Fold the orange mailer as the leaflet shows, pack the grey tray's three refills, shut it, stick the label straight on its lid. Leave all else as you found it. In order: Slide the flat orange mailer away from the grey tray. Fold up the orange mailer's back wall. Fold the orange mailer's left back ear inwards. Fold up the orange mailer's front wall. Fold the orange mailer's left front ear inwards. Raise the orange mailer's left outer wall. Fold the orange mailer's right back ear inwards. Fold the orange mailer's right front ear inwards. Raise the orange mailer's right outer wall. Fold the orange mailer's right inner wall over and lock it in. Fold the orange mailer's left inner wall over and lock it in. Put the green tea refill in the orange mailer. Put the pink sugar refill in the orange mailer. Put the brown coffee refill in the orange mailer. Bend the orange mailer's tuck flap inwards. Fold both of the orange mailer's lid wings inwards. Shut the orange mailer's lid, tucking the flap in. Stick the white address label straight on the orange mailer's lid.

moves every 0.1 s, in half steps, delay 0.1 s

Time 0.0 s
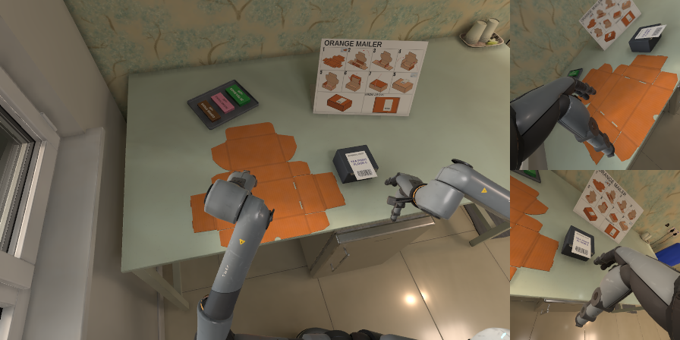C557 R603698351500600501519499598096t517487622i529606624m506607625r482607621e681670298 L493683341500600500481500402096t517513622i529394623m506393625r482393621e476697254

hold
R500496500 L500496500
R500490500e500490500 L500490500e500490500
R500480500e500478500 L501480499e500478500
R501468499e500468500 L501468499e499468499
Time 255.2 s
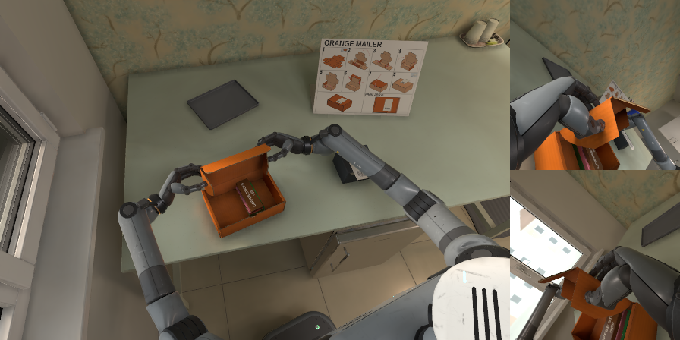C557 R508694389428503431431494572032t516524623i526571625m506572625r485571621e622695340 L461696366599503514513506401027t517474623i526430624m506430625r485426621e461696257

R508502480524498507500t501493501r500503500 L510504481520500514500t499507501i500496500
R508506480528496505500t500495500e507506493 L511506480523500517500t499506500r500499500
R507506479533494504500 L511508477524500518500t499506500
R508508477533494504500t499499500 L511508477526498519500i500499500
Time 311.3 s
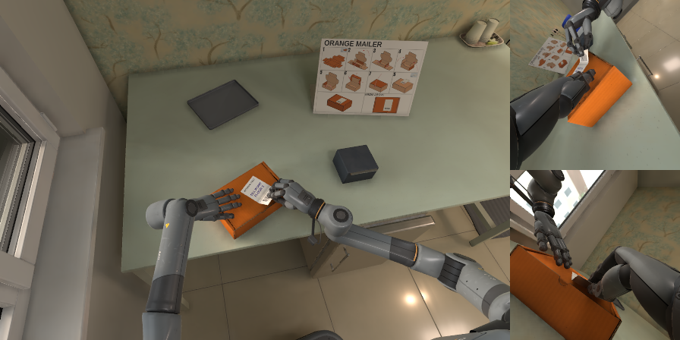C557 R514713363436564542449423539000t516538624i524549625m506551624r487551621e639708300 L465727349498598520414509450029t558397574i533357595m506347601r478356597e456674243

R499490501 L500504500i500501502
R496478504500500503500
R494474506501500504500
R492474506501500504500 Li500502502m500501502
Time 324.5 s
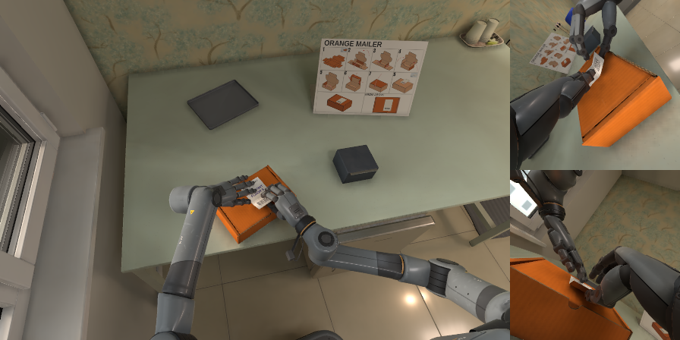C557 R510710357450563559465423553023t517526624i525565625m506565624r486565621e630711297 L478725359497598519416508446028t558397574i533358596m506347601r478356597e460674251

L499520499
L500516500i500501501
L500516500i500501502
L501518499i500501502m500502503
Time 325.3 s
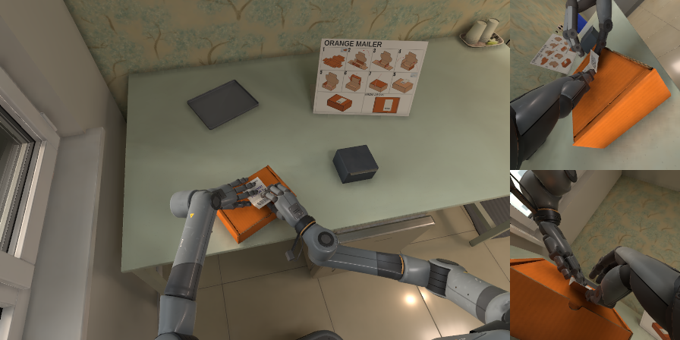C557 R510710357450563559465423553023t516526624i525565625m506565624r486565621e630711297 L478728359499598521417511446031t558397574i534355593m506344599r478356597e460676250

Li499506507m500505505
R503500497e504496504 Li499507507m500505505
R504502496t500501500 Li499504504
R506502497t500502500 Li499507507
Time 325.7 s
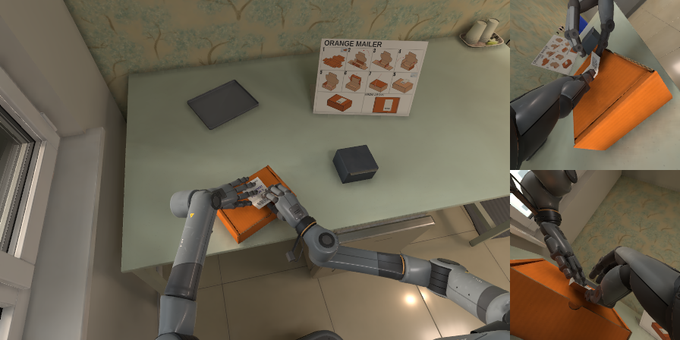C557 R511710356450563559465422553023t517526624i525565625m506565624r486565621e631710298 L479727359500598522417512446028t558397574i533358597m506348601r478356597e460676250

R503502497 Li500502502m500504504
Li500502501
Li500502501m500504505
Li500502501
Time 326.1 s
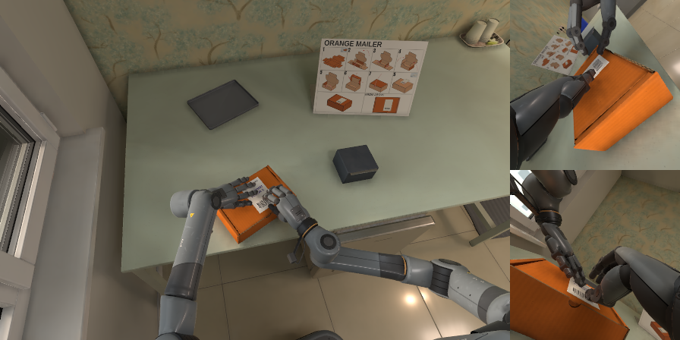C557 R511710356450563559465422553021t517528624i525565625m506565624r486565621e631711297 L479727359500598522417512446027t558397574i533358597m506348602r478356597e460676250

R500502503 Li500503500m500504504
Li500502500m500503503
Li500504502
R499502504 Li500503501m500504505
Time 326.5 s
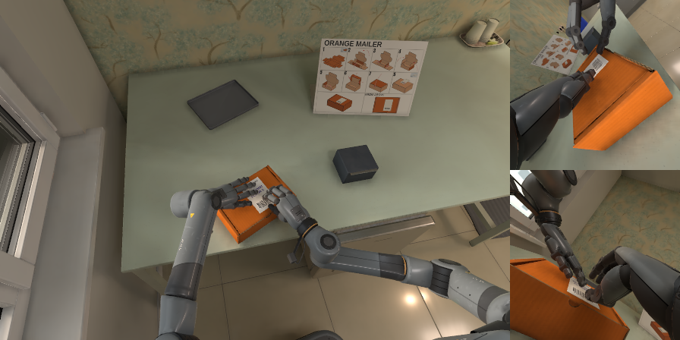C557 R511710356450563559465423553021t517528624i525565625m506565624r486565621e631711297 L479728359500598522417512446029t558397574i533357594m506347600r478356597e460676250

R499502507
Li500503502
Li500503503m500505506
Li500503504
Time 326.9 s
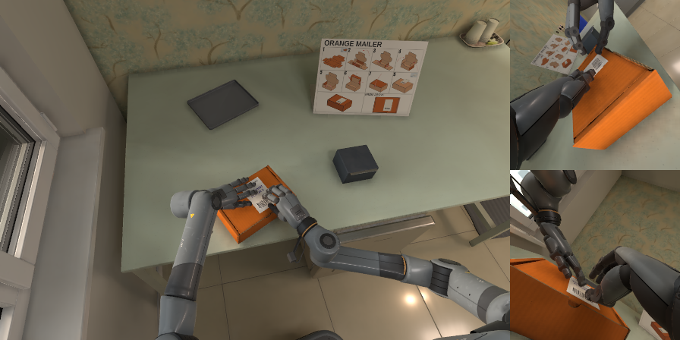C557 R511710356450563559465423553021t517528624i525565625m506565624r486565621e631711298 L478728359499598522417511446029t558397574i533357593m506346600r478356597e460676250

Li500503505m500506507
R503500500t500496500i500504500m500505500r500505500
R508492497t500490500i501510500m500510500r499510500 Li499503505m500506507
R518482496t500485500i501515500m500515500r499514500 L500512500m500506507
R531476497t500483500i502517500m500517500r499515500 L500504500i499504505
R547474504t500482500i502518500m500518500r498518500 L500496500i499504505m500506507
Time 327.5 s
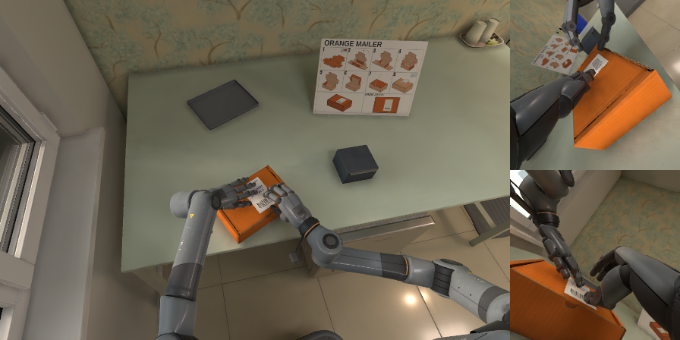C557 R514707355450563559465422553044t517517624i526577625m506577624r485577621e635711297 L478728359499598522417512446029t558397574i533357595m506346601r478356597e460676250

R561468518t500482500i502517500m500518500r498517500 L500490500i499504505m500506506
R570464532t500484499i501514500m500518500r498517500e562476511 L501486496i499504505m500506506
R574462544t500484498i501515499m500515500r499513500e565468516 L508486486m500503503
R574458553e562464516 L517488474i500498498m500503502
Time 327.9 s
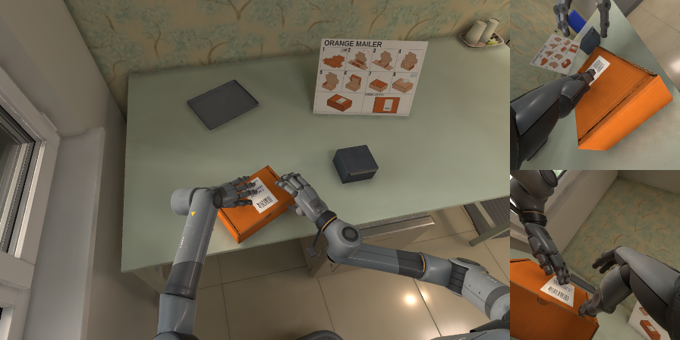C557 R527701360450563559465423553087t517496624i528598625m506600625r483599622e648706299 L479725358498598520416509446024t558397574i533361601m506352607r478356597e459674249

R576456554500502500500r499506499e561460512 L524494467i500496496m500497497
R563464544e550464509 L522500466m500495495
R537480525m500501500 L521510473i500498498m500495494
Rr500501500 L513514481i500499499m500497497
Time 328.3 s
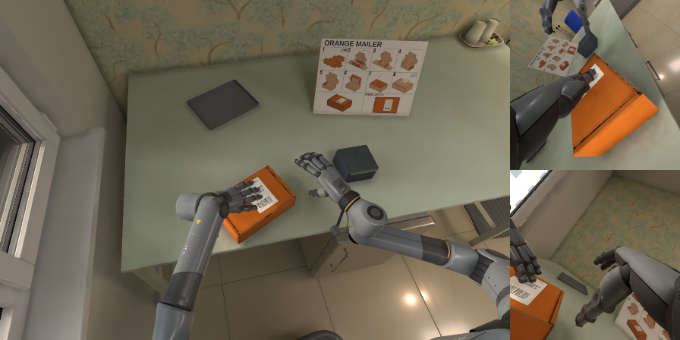C557 R541692370450563559465423553096t517487622i529606623m506606625r482606621e658699301 L483724352497598520416508446027t558397574i533358597m506349604r478356597e457674243

L506516491
L500516497500500500500e499498499
L500514500m500500499
L500514500
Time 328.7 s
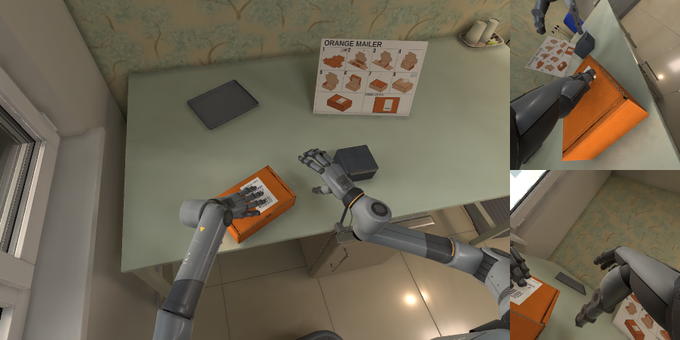C557 R541692370450563559465423553096t517487622i529606623m506607625r482607621e658699301 L485727350497598520417509446029t558397574i533356595m506346600r478356597e456674242

L501518501m500499499
L500518500m500502503
L500516500i500503503m500504504
Li499504505m500505505
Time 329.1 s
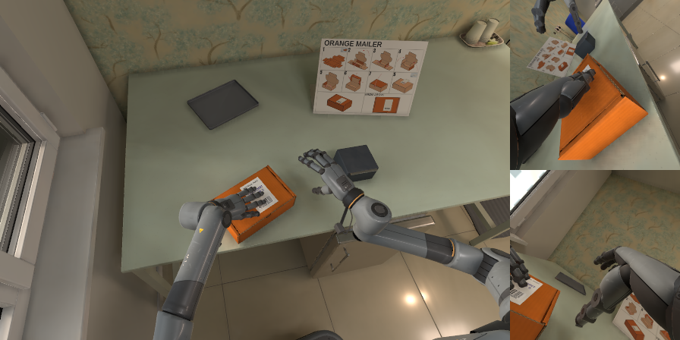C557 R541692370450563559465423553096t517487622i529606623m506607625r482607621e658699301 L484728350499598521417511446031t558397574i534354593m506344598r478356597e457675241

Lm500505505
hold
Li499505506
hold
